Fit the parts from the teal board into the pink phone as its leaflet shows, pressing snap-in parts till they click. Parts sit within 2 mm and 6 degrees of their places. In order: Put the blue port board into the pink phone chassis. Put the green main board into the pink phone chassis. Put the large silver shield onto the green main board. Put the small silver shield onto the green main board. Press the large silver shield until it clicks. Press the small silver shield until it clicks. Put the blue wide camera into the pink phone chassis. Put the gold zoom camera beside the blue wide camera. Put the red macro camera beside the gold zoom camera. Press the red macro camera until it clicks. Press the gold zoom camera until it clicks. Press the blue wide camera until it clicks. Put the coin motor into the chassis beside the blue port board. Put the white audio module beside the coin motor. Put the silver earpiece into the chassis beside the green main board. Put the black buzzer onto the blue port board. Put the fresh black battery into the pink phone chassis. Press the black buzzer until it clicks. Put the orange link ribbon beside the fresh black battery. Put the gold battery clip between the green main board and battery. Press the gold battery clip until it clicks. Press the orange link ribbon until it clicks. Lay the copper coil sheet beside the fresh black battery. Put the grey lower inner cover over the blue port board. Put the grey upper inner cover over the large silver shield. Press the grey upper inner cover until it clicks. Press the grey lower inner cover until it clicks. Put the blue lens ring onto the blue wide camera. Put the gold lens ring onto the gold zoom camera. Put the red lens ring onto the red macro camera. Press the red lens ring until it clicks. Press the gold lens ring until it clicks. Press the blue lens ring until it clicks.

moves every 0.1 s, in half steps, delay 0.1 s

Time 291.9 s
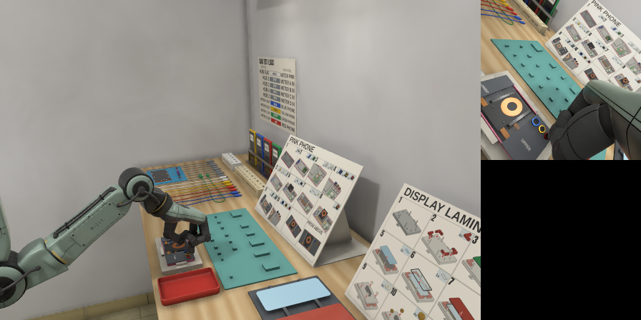C517 R459635495503600499582498557000t535556602i522562650m507553595r487548587e367613435

R502498503502506499500t497500498m500500496
R506496506504514495500t499500498
R509496507507520491500t499500498
R508496509507526489500
R506496510504530488500
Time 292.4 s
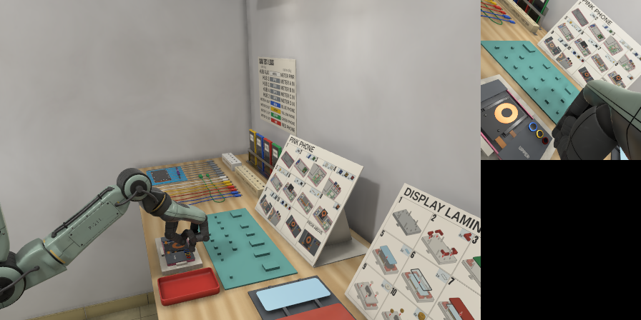C517 R460634497507600502587493549000t528552598i523558649m508552590r487548580e366613434

R504498511504530488500
R504500511504530488500
R502500511503532486500
R498500508503532486500
R494500506503530486500
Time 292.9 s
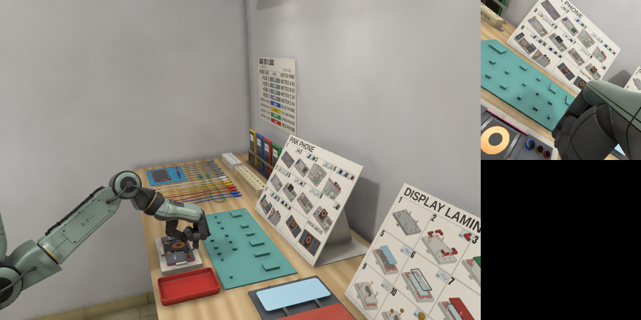C517 R462633499519598502596481521000t527552597i523557649m508552590r487548580e364612432

R493502504502530487500
R492504502502530487500
R489506502499530487500
R488506500497530488500
R487506498497532488500
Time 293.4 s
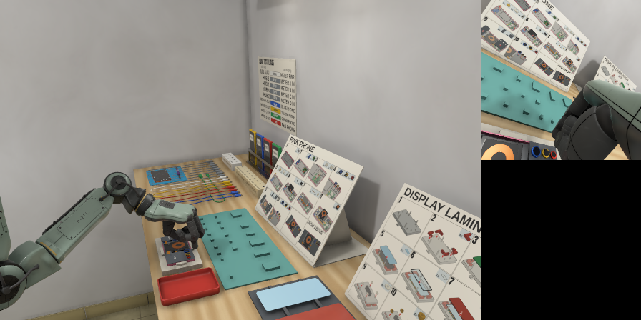C517 R460634500532595497594468492000t527552597i523557649m508552590r487548580e366613432

R485508495497532488500
R485508495497530488500
R485506495497526490500
R487506494496522493500
R490504495496520493500
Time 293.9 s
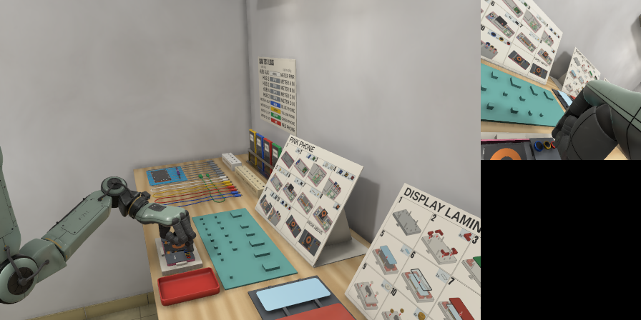C517 R457635498540590484584457467000t527552597i523557649m508552590r487548580e369613437

R492506495497514495500
R497510499
R500516500
R500520500
R500518500
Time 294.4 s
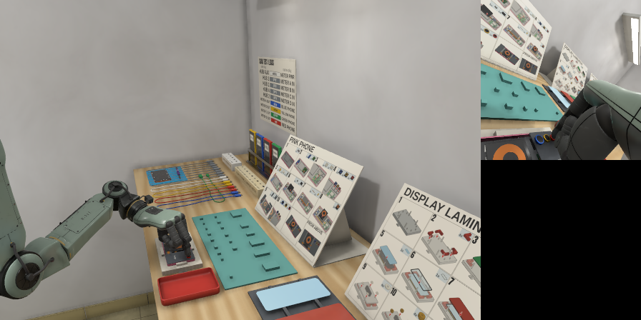C517 R455638497542588478578453459000t527552597i523557649m508552590r487548580e370613440

R500520500
R502522499
R503524498
R502524496i500498499
Ri500497499
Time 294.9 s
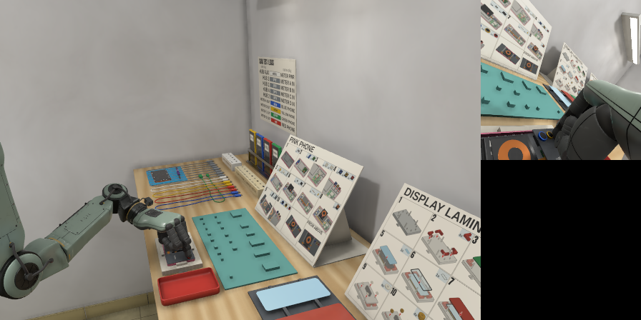C517 R455639498543588479578452459000t527552597i523559650m508552590r487548580e370612440

R502518496
R502508496i500498499
R502496496i500496499
R501486497
R497484507
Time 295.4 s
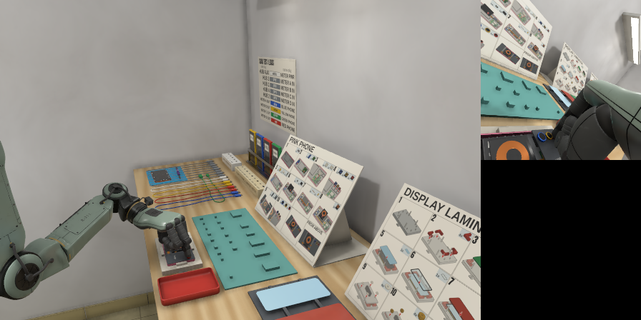C517 R455638497542588479578453459000t527552597i523557649m508552590r487548580e370613440

R494488522i500501500
R494498525
R498508513i500502501
R499514503i500499500
R499518498i499500500
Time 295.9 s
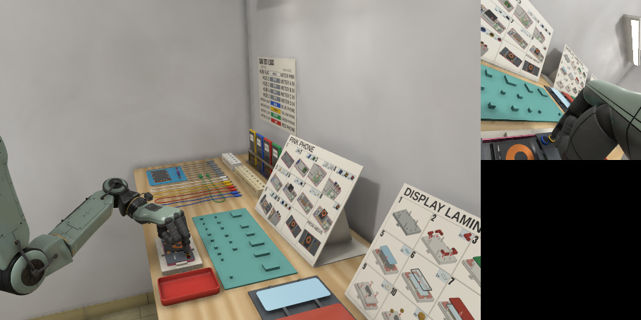C517 R454637501542588478578453459000t527552597i523557649m508552590r487548580e372612443

R499518498i499500500
R500520500i500501500
R502524499
R503524498i500499500
R502524496i500501500
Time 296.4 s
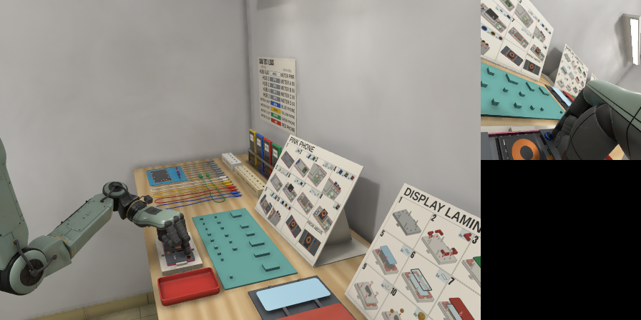C517 R454639501543588479578452459000t527552597i523559649m508552590r487548580e371612443

Ri500499500
R505520497
R504508495i501495499
R504498495i501497499
R505488497i501496499
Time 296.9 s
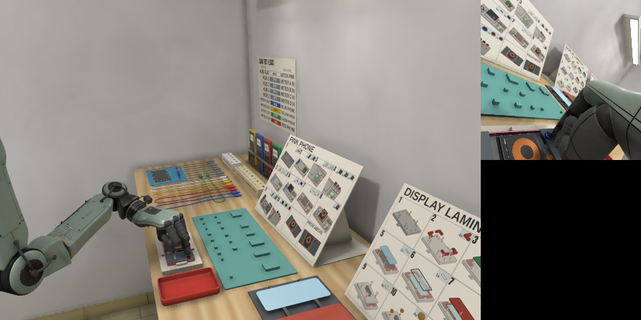C517 R453639501543588479578452459000t527552597i523560650m508552590r487548580e371612443

R498482508i500498499
R491486524
R490498527i500501500
R497510514
R499516503i500502501
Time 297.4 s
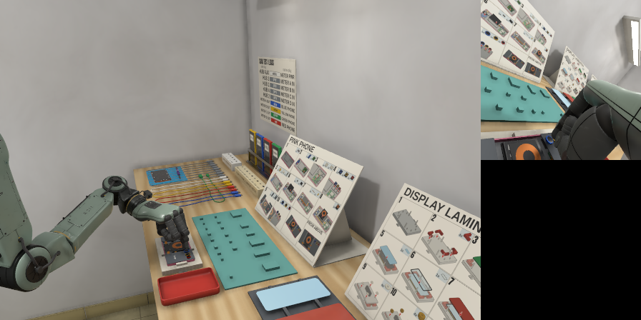C517 R453636505542588478578453459000t527552597i523556648m508552590r487548580e372612446

R499518498
R499518498i499502501
R502520499i499500500
R502524499
R502524496i500498499
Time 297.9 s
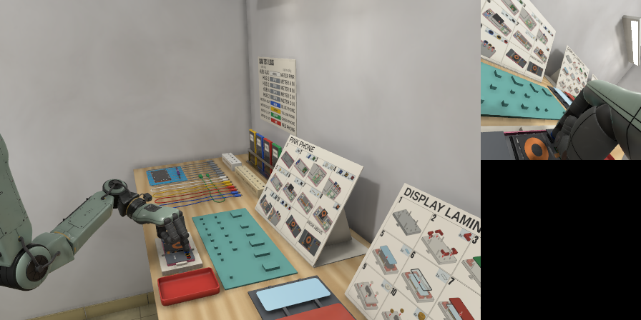C517 R452639506543588479578452459000t527552597i523559649m508552590r487548580e372612446

R504524495
Ri501496499
R504520495i500496499
R504510495
R504498495i501495498
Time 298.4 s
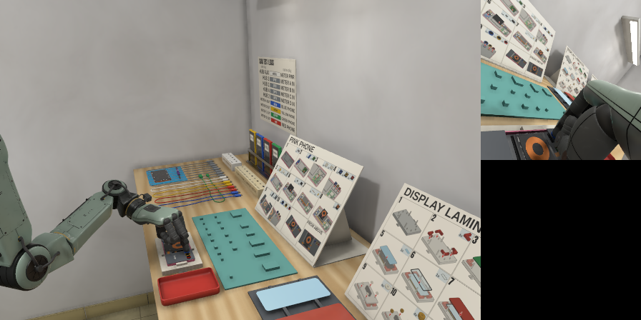C517 R452639506543588479578452459000t527552597i523560650m508552590r487548580e372612446

R504488495i501495498
R501484497
Ri500501500
hold
hold
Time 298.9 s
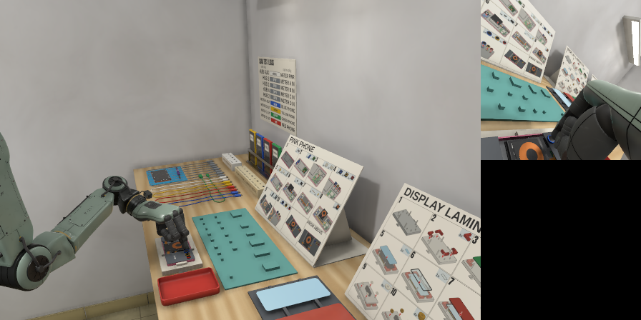C517 R452636505542588479578453459000t527552597i524555648m508552590r487548580e372612446

R502492499504500507500i500502501
R502486496508500516500
R502484492511502522500
R503484486513502525500i499501500
R503488482514500527500
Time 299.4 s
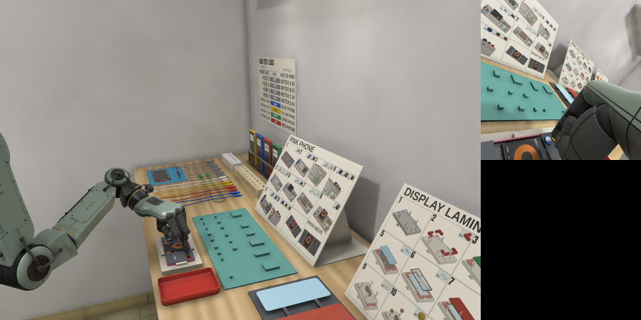C517 R452634505532593483583464457000t527552597i524557649m508552590r487548580e373612447

R501492478514500527500
R499496479513500525500i500502501
R500498481512500521500
R500500484509500518500
R502500487507500515500i500501500
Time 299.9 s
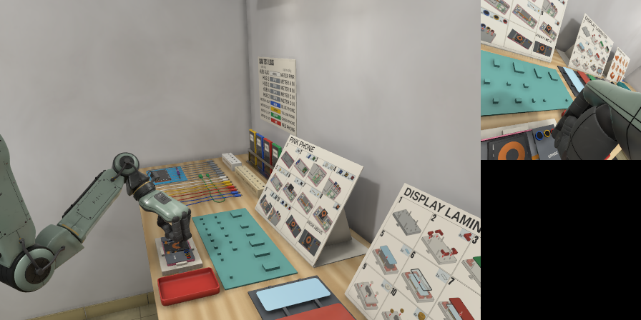C517 R452633500509600496588490454000t527552597i523557649m508552590r487548580e375612446

R501500495
hold
hold
R500488500
R500474500
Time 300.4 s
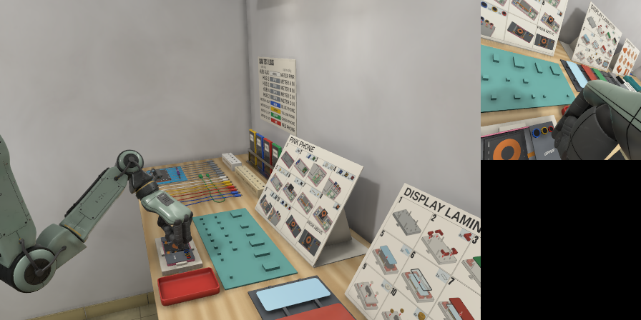C517 R451633498502600499589497454000t527552597i524556648m508552590r487548580e376612446

R500466500
R500464500
R500468500
R500478500
R500490500
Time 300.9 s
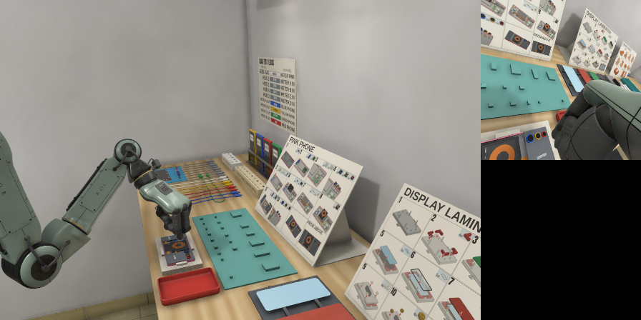C517 R451624498503600499589497454000t527552597i524556648m508552590r487548580e378611449

hold
hold
hold
hold
hold
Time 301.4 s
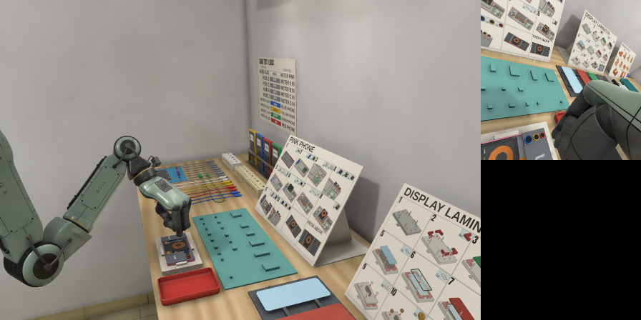C517 R451623498502600499589497454000t527552597i524556648m508552590r487548580e378611450

hold
hold
hold
hold
hold
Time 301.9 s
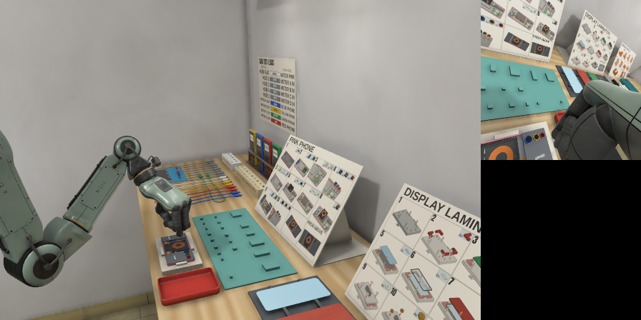C517 R451623498502600499589497454000t527552597i524556648m508552590r487548580e378611450

done
